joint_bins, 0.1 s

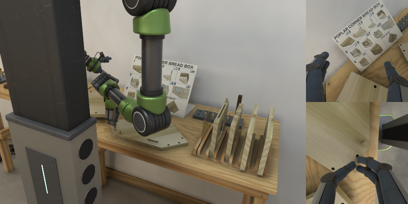R joints -63 -9 108 -35 -79 -118, 298 68 46, 0 0 -100, -100 -3 0, 0, tips 0 -10 145, 12 10 146, -12 5 145. L joints 22 -13 126 51 -102 8, 501 206 232, 86 -33 -40, -50 -67 -54, 126, tips 0 75 145, 12 -74 147, -12 -74 147. Torso joints 763. Base. Camera -595 -559 654, 82 39 -42, 44 -90 2

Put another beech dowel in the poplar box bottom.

128 128 128 128 129 129 0 128 128 128 128 128 128 128 128 128 128 128 128 128 128 128 255 128 128 128 128 128 128 128 128 128 128 128 128 128
